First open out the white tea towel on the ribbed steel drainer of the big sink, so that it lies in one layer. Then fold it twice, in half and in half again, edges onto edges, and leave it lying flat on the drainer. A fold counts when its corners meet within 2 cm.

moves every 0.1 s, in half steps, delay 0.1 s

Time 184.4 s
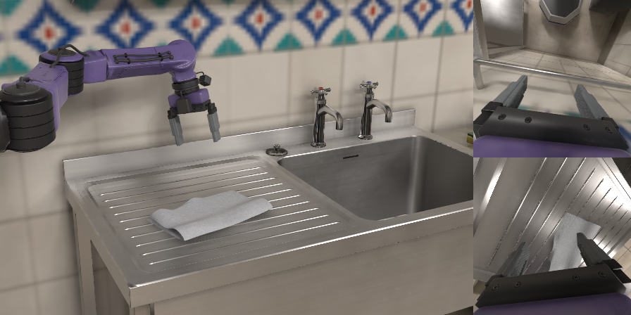C520 R476640651520598493592479468094e407582594 L303590604500600500410500457094e288537521

done
